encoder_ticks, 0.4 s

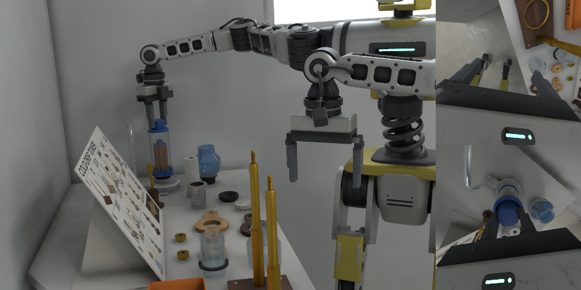R joints 80 130 -96 64 102 -81 -145, -31 -734 975, 0 0 -100, -98 22 0, 41. L joints 83 1 -82 85 82 -98 84, 396 -77 988, 0 0 -100, 0 -100 0, 110. Torso joints 443. Base. Camera 1346 215 1307, -85 -46 -24, -46 89 -6
2956,3526,960,2775,3208,1128,400,41,2988,2054,1119,3020,2981,937,3003,110,443,0,0,2048

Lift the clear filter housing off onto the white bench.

2842,3543,1120,2754,3241,1022,389,31,2989,2054,1120,3020,2982,936,3002,110,442,0,0,2048
